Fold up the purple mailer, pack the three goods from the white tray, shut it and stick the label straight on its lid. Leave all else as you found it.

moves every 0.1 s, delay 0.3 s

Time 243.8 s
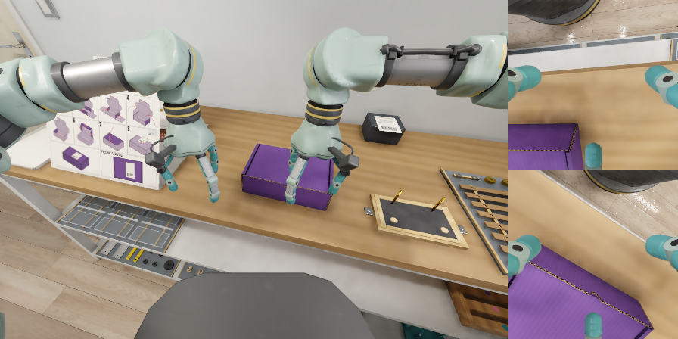C543 R529582325496599488402499520100t500442646i550529647m450529647e596522308 L471582327503599488401501484100t500558647i550471647m450471647e403533308 E500543

hold
hold
hold
hold
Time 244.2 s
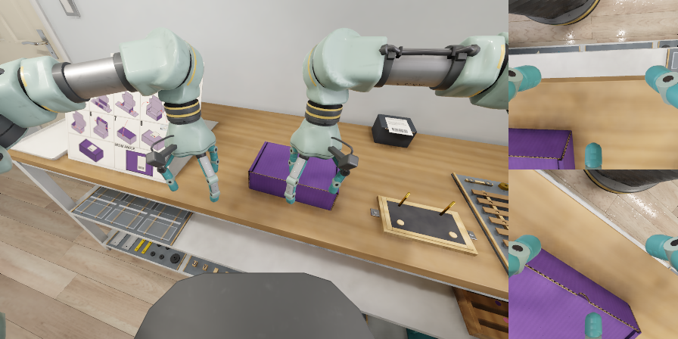C543 R529582325496599487402499520100t500442646i550529647m450529647e597522306 L471582327503599487401501484100t500558647i550471647m450471647e404533309 E500543

hold
hold
R518500511505493499500t500506500i496497500m505497500 L508498509502507495500
R536500523509485498500t500512500i490494500m510494500 L517497518503514491500
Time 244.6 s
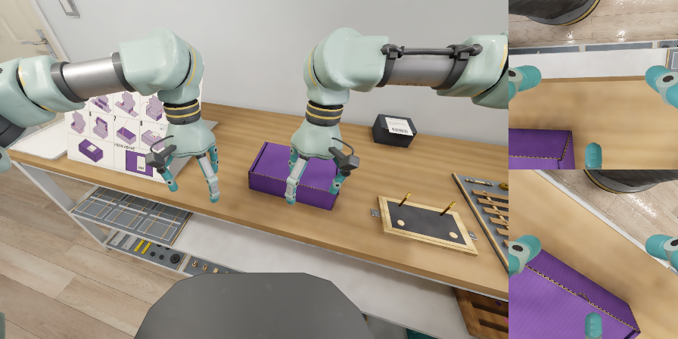C543 R529582325496599488402499520100t500442646i550529647m450529647e597522306 L471582326503599488401501484100t500558647i550471647m450471647e404532309 E500543

R550500532512479498500m510494500 L523497525505520487500
R552501534512478497500t500507500i490495497m510494496 L525497527505521487500
R552501534512479496500t500509495i490494492m510494492 L524497527507521487500
R551501534513479494500t500511490i490494489m511494487 L524496527507520487500
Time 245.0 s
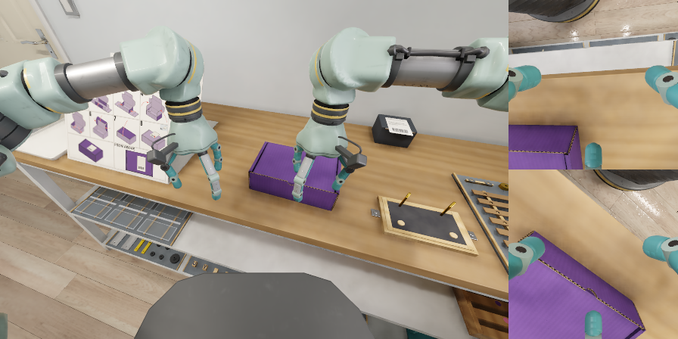C543 R535582328498600492401499513090t500448646i546527647m454527647e601524305 L474582329507599489401507491100t500558647i550471647m450471647e405535310 E500543

R551500534512479493500t500511489i489494489m510494490 L523496526508520487500
R551500533512479492500t500512491i490494493m509495494 L523497527509520487500
R551501533512479492500i497498496m503498498 L523497527510520487500
R550501534512479491500i497499499m504498499 L523497527511520488500
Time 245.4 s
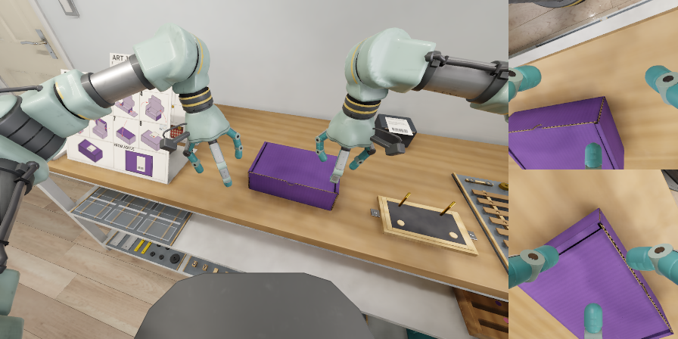C543 R556583343503600509402504483056t500463639i531518638m470517636e613533299 L484581340522597492405524521100t500558647i550471647m450471647e411546315 E500543

R550501534511479490500t500503500i498499500e510519495 L524497526511519488500e526529509
R550501534511479489500t500498504i494496498m506496498e513528491 L524497526512519488500
R551501533510479489500t500493503i498499500m501499500e512529491 L523498527513519488500
R551501533510480489500t500501498e511531491 L523497527513518488500
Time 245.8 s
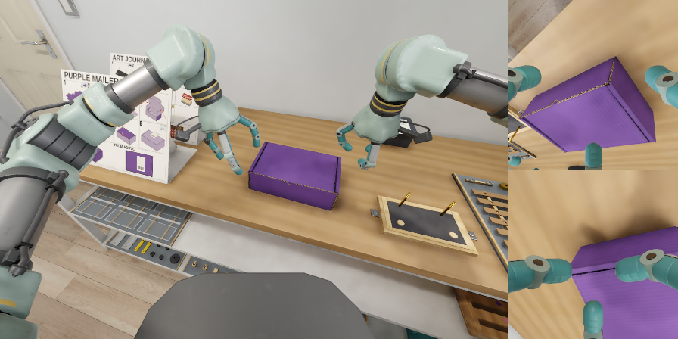C543 R572584355507597523409516462040t500473633i525514633m476514633e619540295 L491580349534594496416533544100t500558647i550471647m450471647e417552317 E500543

R550500534510480488500m498501501 L523497527514518489500
R550500534511481486500 L523497526515517489500
R549501534510481485500 L522498526516517489500
R549501534510481485500t500501500 L523497526516517489500
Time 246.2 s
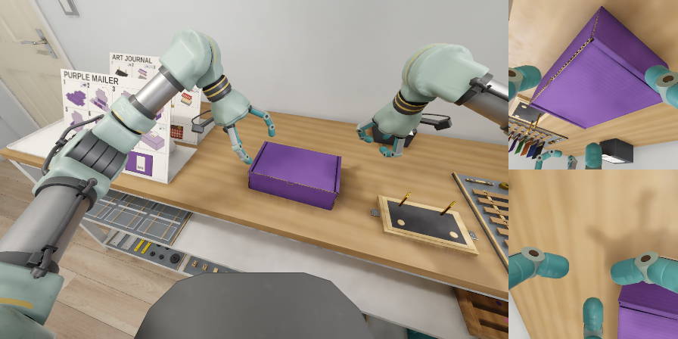C543 R590584368512592536424532443037t500469635i522513632m479512632e624548291 L501579360547588499435535567100t500558647i550471647m450471647e426561320 E500543

R549501534510482484500 L523497527516517489500
R549502534510483484500 L523497526517516490500
R546508533512484483500 L523497526518515490500
R541517532514486483500 L523496526519514490500
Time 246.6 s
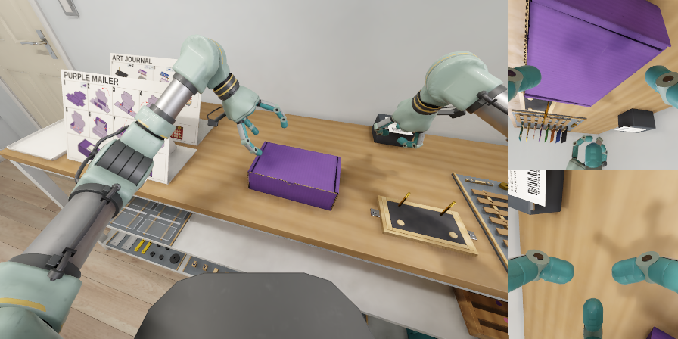C543 R609585381516585550446550432035t500474632i522513633m478513633e626556289 L509578370559581503456529585100t500558647i550471647m450471647e437567321 E500543

R529534527518491485500 L523496527519514490500
R516544521521496489500 L522496525518513491500
R504536512516498493500 L515497517513509493500
hold
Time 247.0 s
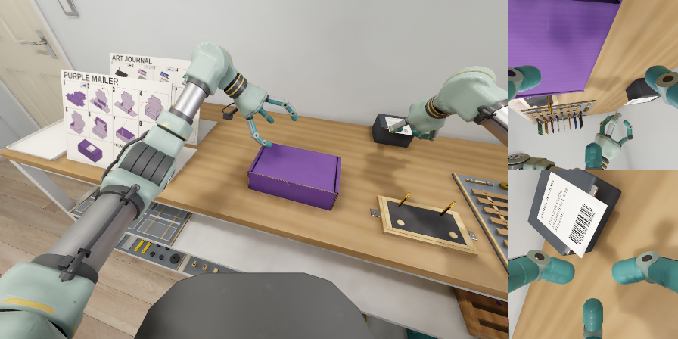C543 R626588393521574564472567432035t500474632i522513633m478513633e626562288 L518578380569572506477514596100t500558647i550471647m450471647e448569321 E500543

L500497500
hold
hold
R499499499
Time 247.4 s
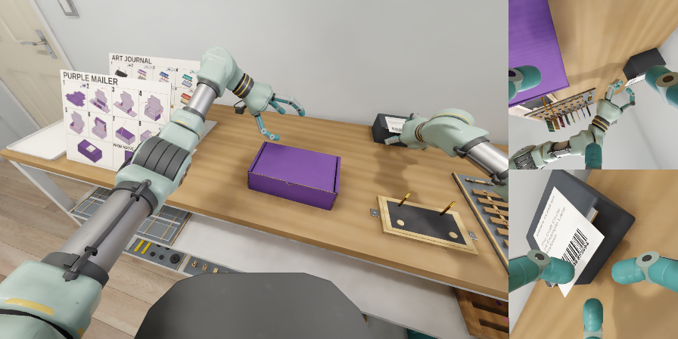C543 R631600399525558577483581445035t500474632i522513633m478513633e627571284 L525577387576564507491499600100t500558647i550471647m450471647e455565321 E500543

hold
hold
R497498499 L498498498
hold
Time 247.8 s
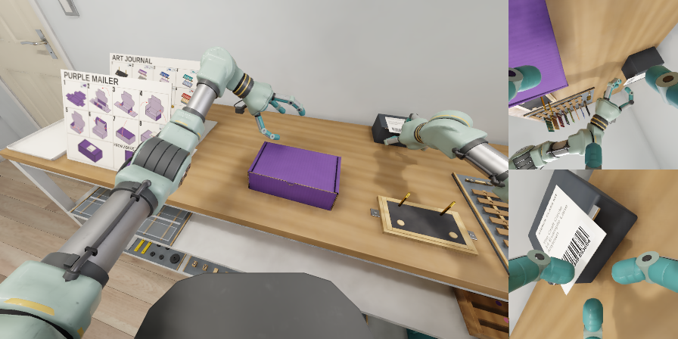C543 R631600400525558578483582445035t500474632i522513633m478513633e628571284 L525577387576564508490499600100t500558647i550471647m450471647e456566321 E500543

hold
R499498499
hold
hold
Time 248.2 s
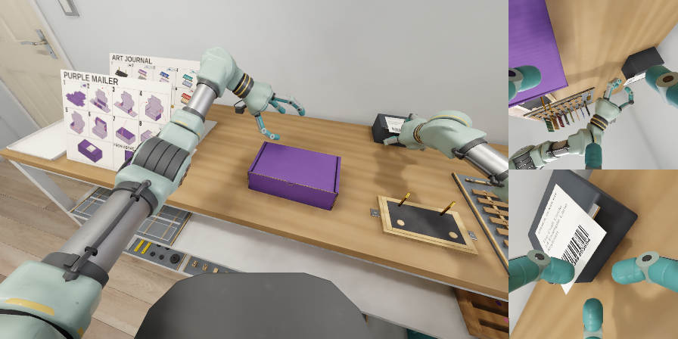C543 R630600400525558578483582445035t500474632i522513633m478513633e627571284 L525577387576564508490499600100t500558647i550471647m450471647e455566321 E500543

R502500506501500500500
R505502514
R506502520
R505500520
R503499513
hold
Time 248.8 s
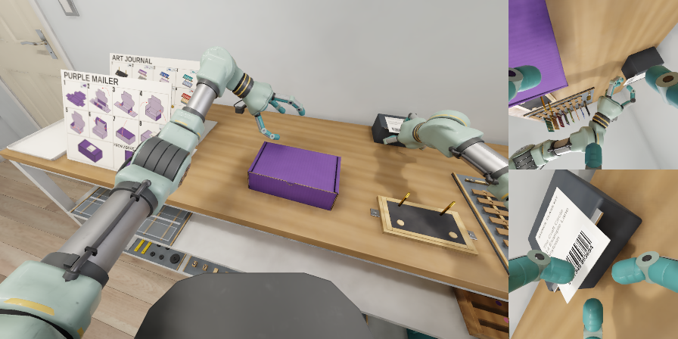C543 R632601403525557578482582446035t500474632i522513633m478513633e626572286 L525577387576564508490499600100t500558647i550471647m450471647e455566321 E500543

hold
hold
hold
R499498499
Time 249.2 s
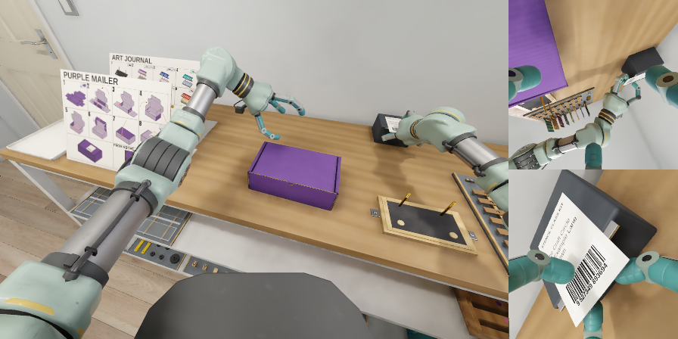C543 R633602408525557578483582446035t500474632i522513633m478513633e622571291 L525577387576564508490499600100t500558647i550471647m450471647e455566321 E500543

hold
Rt500505500i496497500m504498500
hold
Ri496497500m505498500
Rt500503500i495497500m505497500
Rt500503500m504497500
Rt500503500i495498500m504497500
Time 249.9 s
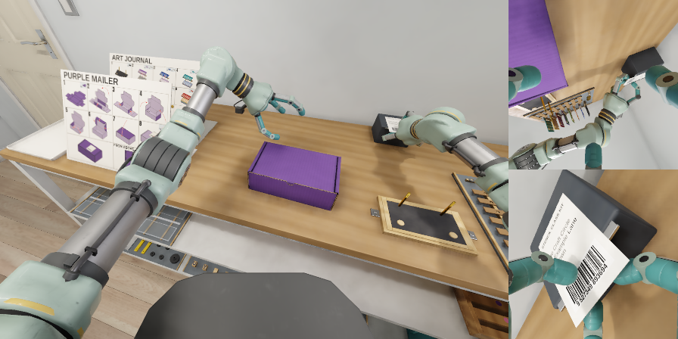C543 R633602408525557578483582446028t500479632i519511633m481511633e622572291 L525577387576564508490499600100t500558647i550471647m450471647e455566321 E500543

Rt500503500i495498500m505497500
Rt500504500i495497500m505498500
Rt500504500i495497500m505498500
Rt500504500i495497500m505497500
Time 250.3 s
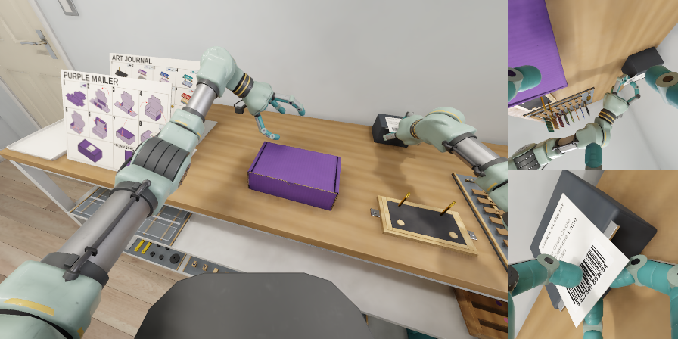C543 R633602408525557578483582446018t500482632i514508633m486508633e622572291 L525577387576564508490499600100t500558647i550471647m450471647e455566321 E500543

Rt500504500i495497500m505497500
Rt500499500i495497499m505497499
Rt500501500i498499499m501499499
Rt500504497i495497495m505497495
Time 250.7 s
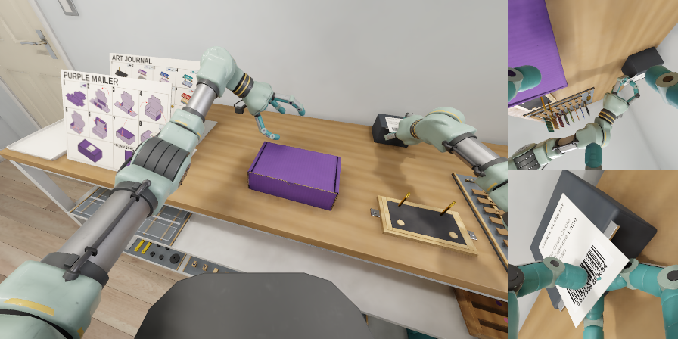C543 R633602408525557578483582446008t500486633i509506633m491506633e622572291 L525577387576564508490499600100t500558647i550471647m450471647e455566321 E500543

hold
Rt500505498i495497496m505497496
hold
hold
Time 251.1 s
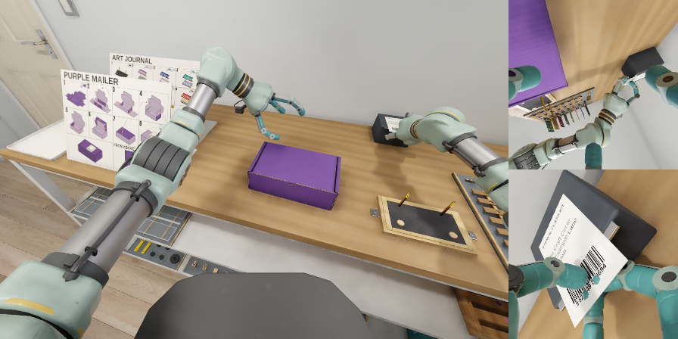C543 R633601408525557578483582446004t500486633i507504633m493504633e622572291 L525577387576564508490499600100t500558647i550471647m450471647e455566321 E500543

R499495499
R499491499
R499486500
R499481500
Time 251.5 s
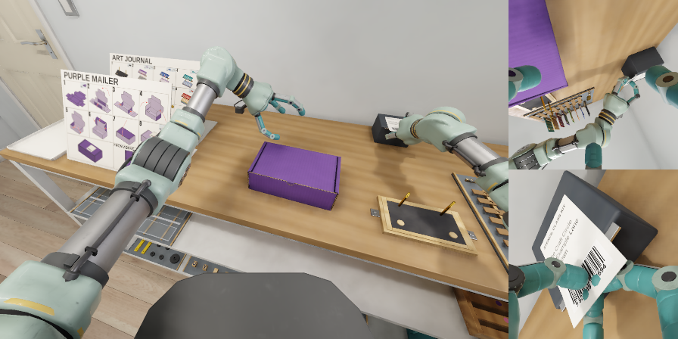C543 R633601408525557578483582446003t500486633i507504633m493504632e622571291 L525577387576564508490499600100t500558647i550471647m450471647e455566321 E500543

R500475502t500504498i494498496m506497496 L498498497
R500471503i493497496m507497496
R500470503t500504497i493497495m507497495
R499469501t500505497i492496495m507496495
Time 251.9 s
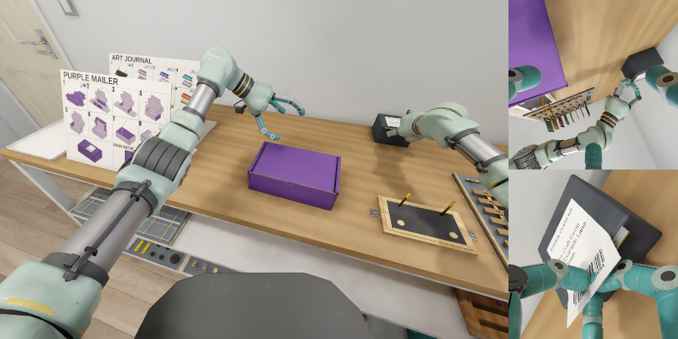C543 R633598408525557578483582446001t500489632i507503632m493503632e622570291 L525577387576564508490499600100t500558647i550471647m450471647e455566321 E500543

R499468499i491496494m508496495
R499469498t500506496i490496493m509496494
R499478498i490495492m510495493
R498488498t500507496i489495492
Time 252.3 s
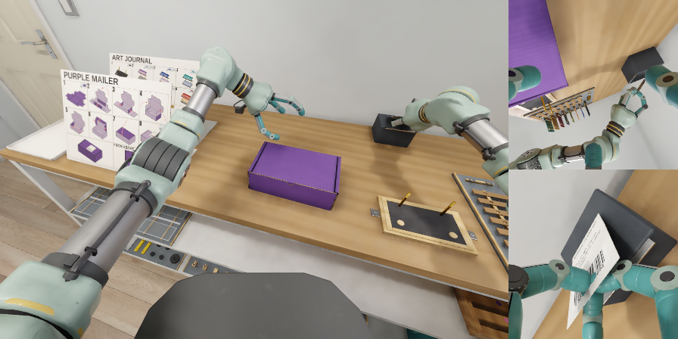C543 R634588410525557578483582446000t500490632i506502632m494503632e621565293 L524577387576564508490499600100t500558647i550471647m450471647e455566321 E500543

Rt500507495i488494491m511494492
Rt500508495m511494491
Rt500509494i487493489m512494490
Ri486493489m513493490
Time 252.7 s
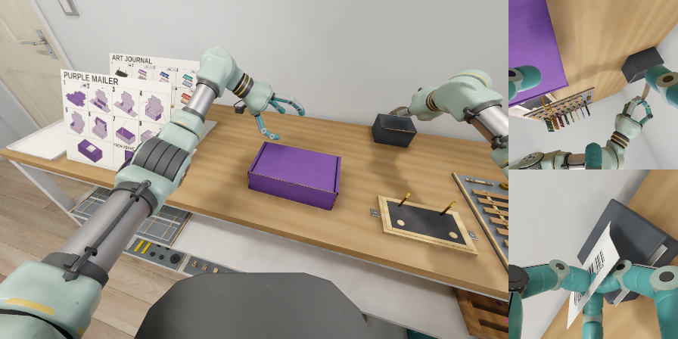C543 R634580409525557578483582446000t500490632i506502632m495502632e621562294 L525577387576564508490499600100t500558647i550471647m450471647e455566321 E500543

Rt500510493i486493488m514493489
R499498498i485492487m514492488
Rt500511492m515492487
Ri484491486
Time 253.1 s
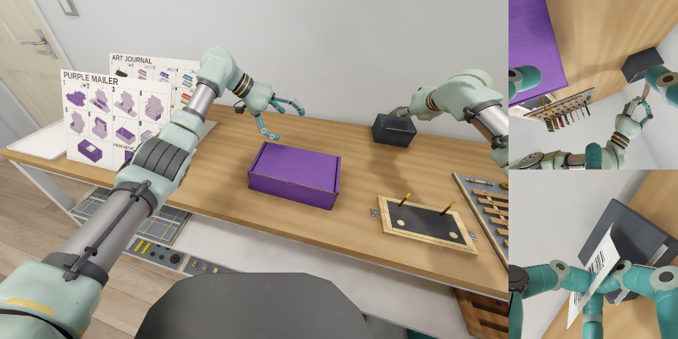C543 R634580409525557578483582446000t500490632i506502632m495503632e621562294 L525577387576564508490499600100t500558647i550471647m450471647e455566321 E500543

Rt500512492i483491485m516491486
Rt500512491m516491485
Ri482490484m517491485
Rt500513490i482490483m518490484
R488497492i481490482m518490483
R469497482
R452498472
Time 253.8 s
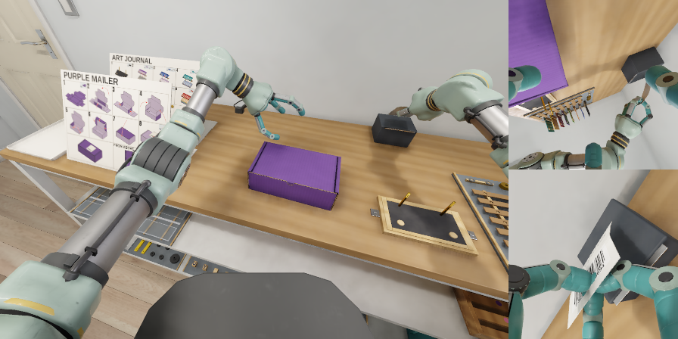C543 R634580409525557578483582446000t500490632i506503632m495503632e621562294 L525577387576564508490499600100t500558647i550471647m450471647e455566321 E500543

R445498467500501501500
R443498466
R442498467
R442499467e499500501
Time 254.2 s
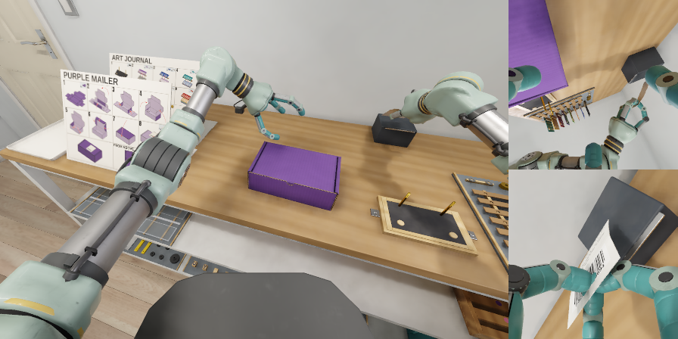C543 R623580403525557578483582446000t500490632i506503632m495503632e624563291 L525577387576564508490499600100t500558647i550471647m450471647e455566321 E500543

R443499467
R443498467500501500500
R442498467
R442498468
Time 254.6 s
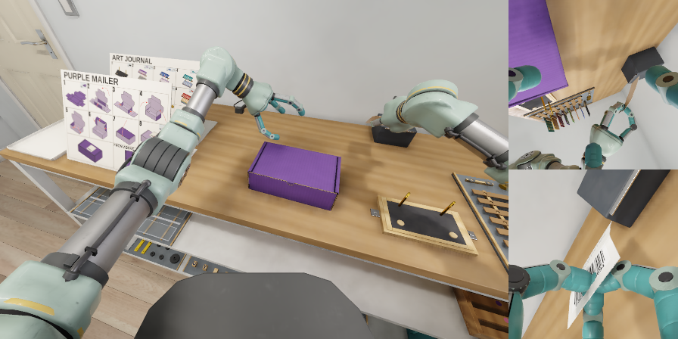C543 R603580391526557578481582446000t500490632i506503632m495503632e625565288 L525577387576564508490499600100t500558647i550471647m450471647e455566321 E500543

R442498468
R442498468
R442498467499501500500
R442498467
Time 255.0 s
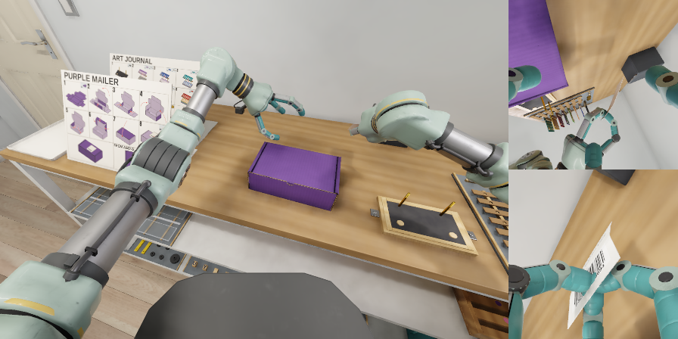C543 R581580379526557578481582447000t500490632i506503632m495503632e621565294 L525577387576564508490499600100t500558647i550471647m450471647e455566321 E500543

R442498467
R441498467
R441497467e456452530 Le501497500
R446499472500501500500e452442526
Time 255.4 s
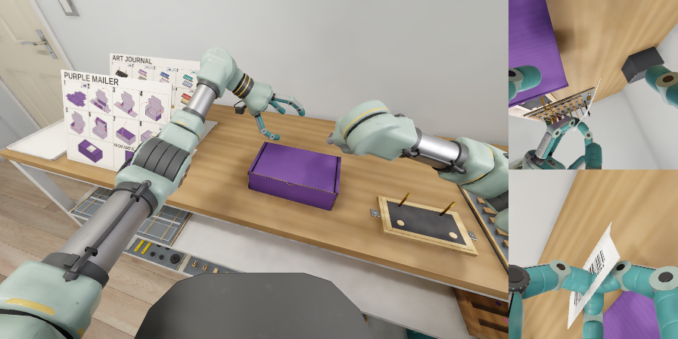C543 R563580369527557578480582446000t500490632i506503632m495503632e614563301 L525577387576564508490499600100t500558647i550471647m450471647e456566321 E500543

R454502482e455451520
R462507493e460477516
R468510502e467500514
R475513503e474511512
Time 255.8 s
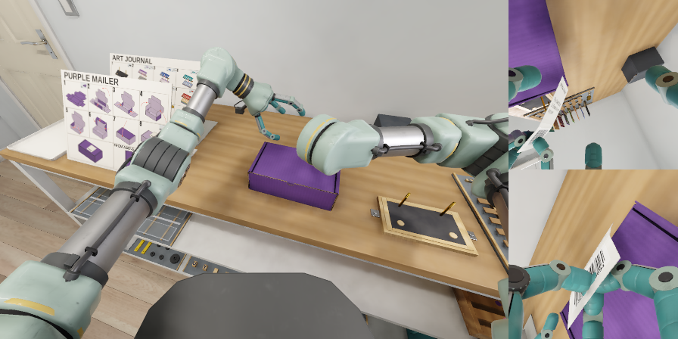C543 R542581358527556578481583447000t500490632i506503632m495503632e595543313 L525577387576564508490499600100t500558647i550471647m450471647e456566321 E500543

R482517498e481516509
R487521492e485511506
R491524488e487504504
R494519489
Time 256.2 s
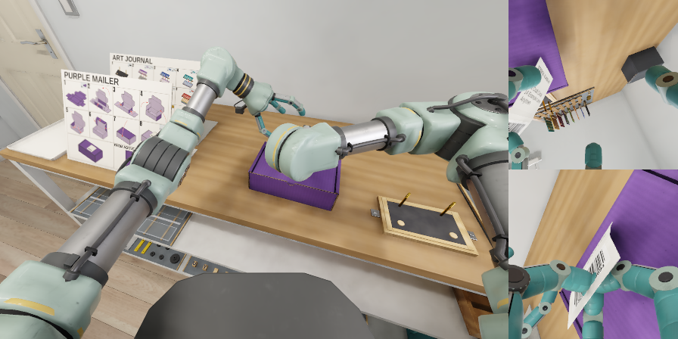C543 R533585358528557577480582446000t500490632i506503632m495503632e586542316 L525577387576564508490499600100t500558647i550471647m450471647e456566321 E500543

R497510492
hold
hold
hold
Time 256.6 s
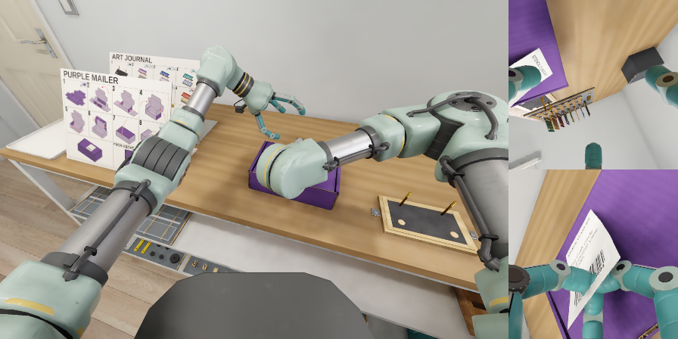C543 R530592355527557577480582447000t500490632i506503632m495503632e581542318 L525576387576564508490499600100t500558647i550471647m450471647e456565321 E500543

hold
hold
R500499499
hold
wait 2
